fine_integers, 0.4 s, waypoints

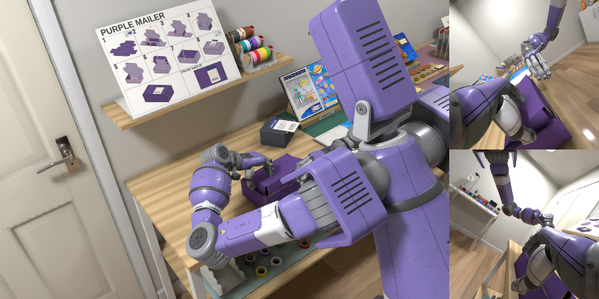R 378 -47 888, 8 58 -81, 10 81 58, 63, tips 15 8 125, 21 86 126, 4 86 125, -13 86 121. L 478 76 905, 1 -25 -97, -5 97 -25, 63, tips 15 -8 125, 21 -86 125, 4 -86 125, -13 -86 122. Base. Camera -370 639 1736, 73 -38 -56, -53 -84 -12
37769,-4653,88765,1790,29454,9443,6298,1467,765,12457,2093,8550,12556,439,8575,12516,-1251,8618,12134,47787,7562,90544,-805,31074,-3981,6323,1463,-769,12477,2052,-8616,12540,397,-8569,12545,-1254,-8602,12188,0,0,0

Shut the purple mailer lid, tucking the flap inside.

38940,-11907,91447,3031,29341,8864,6287,1471,768,12458,2089,8545,12558,441,8591,12518,-1257,8571,12213,47178,7462,89383,-802,31397,642,6479,1477,-665,12466,2157,-8788,12542,402,-8561,12547,-1250,-8662,12185,9,2,-1
